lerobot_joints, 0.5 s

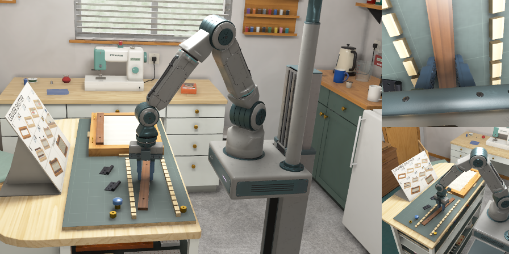R joints -38 28 -19 119 16 35 -74, 463 158 26, 0 0 -100, -99 15 0, 29. Torso joints 548. Base. Camera 624 1550 708, -21 -92 -33, -98 20 6
{"j1.pos": -37.5, "j2.pos": 28.4, "j3.pos": -19.4, "j4.pos": 119.1, "j5.pos": 15.8, "j6.pos": 35.1, "j7.pos": -74.3, "grip.pos": 26, "t1.pos": 548.2, "forward.pos": 0.0, "left.pos": 0.0, "turn_left.pos": 0.0}

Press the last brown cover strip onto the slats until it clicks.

{"j1.pos": -37.1, "j2.pos": 19.4, "j3.pos": -23.9, "j4.pos": 119.9, "j5.pos": 11.2, "j6.pos": 42.8, "j7.pos": -76.1, "grip.pos": 0, "t1.pos": 548.7, "forward.pos": 0.0, "left.pos": 0.0, "turn_left.pos": 0.0}
